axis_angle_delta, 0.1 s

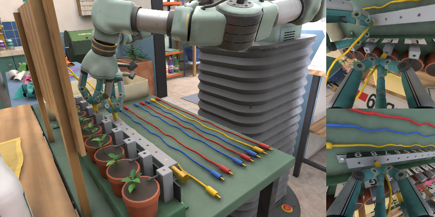R 581 -120 76, 17 39 -90, 37 83 43, 0, tips 0 -6 146, 7 4 148, -8 4 148. L 655 -62 143, 18 -39 -90, -37 83 -43, 0, tips 0 7 146, 8 -3 147, -8 -3 147. Base. Camera 826 552 348, -51 -77 -38, -82 57 -5

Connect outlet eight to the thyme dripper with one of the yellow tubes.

right position: -0.6 -0.6 -1.2; rotation: -0.65 0.74 -0.18 0.3; thumb: 0.0 0.5 -0.2; index: -1.0 -0.6 -0.6; middle: 1.0 -0.5 -0.5
left position: -0.5 0.8 -1.2; rotation: 0.62 0.64 0.46 0.2; thumb: 0.0 -0.4 -0.2; index: -1.0 0.4 -0.5; middle: 0.9 0.4 -0.5
base: 0.0 0.0 0.0
